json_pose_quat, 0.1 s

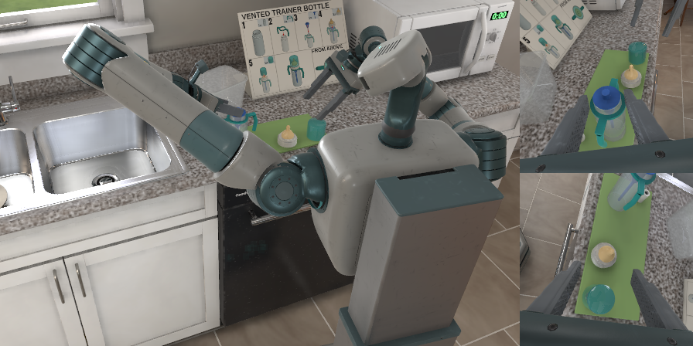R 575 -40 149, 17 53 -83, 94 17 30, 76. L 576 218 174, 41 -72 -57, -87 -49 0, 53. Base. Camera -729 523 1008, 75 -23 -62, -27 -96 3
{"right": {"position": [0.575, -0.040, 0.149], "rotation": [0.097, -0.583, -0.759, -0.272], "gripper": 0.076}, "left": {"position": [0.576, 0.218, 0.174], "rotation": [0.234, 0.765, -0.445, 0.402], "gripper": 0.053}, "base": [0.000, 0.000, 0.000]}

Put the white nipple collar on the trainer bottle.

{"right": {"position": [0.584, -0.014, 0.135], "rotation": [0.024, -0.414, -0.892, -0.183]}, "left": {"position": [0.569, 0.235, 0.150], "rotation": [0.246, 0.755, -0.451, 0.408], "gripper": 0.082}}
